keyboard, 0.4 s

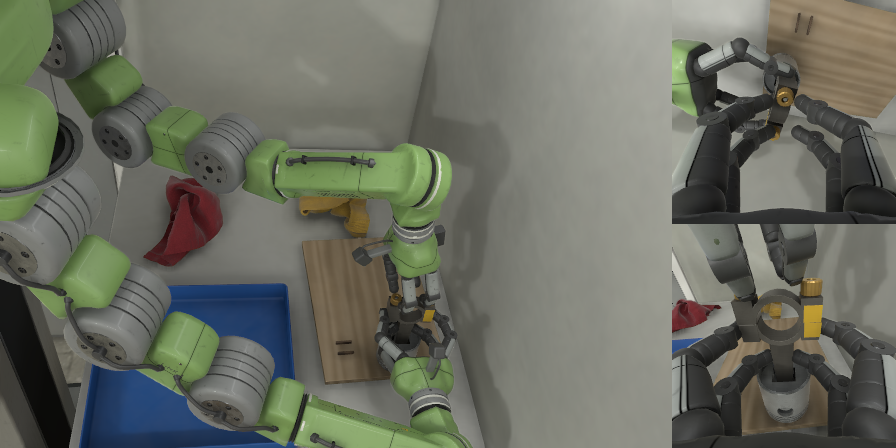R 214 890 670, -9 9 99, 99 5 9, 67, tips 17 -44 146, 18 38 145, -18 15 145, -18 -19 147. L 202 820 679, 15 99 5, -30 0 95, 20, tips 19 17 146, 18 -19 147, -18 -17 146, -18 16 146. Base. Camera 1011, 7 71 70, 99 -10 0

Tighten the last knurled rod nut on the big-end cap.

R> x15 middle 1 0 -1 ring 0 0 1 L> a1 w1 q5 x1 ring 0 1 1
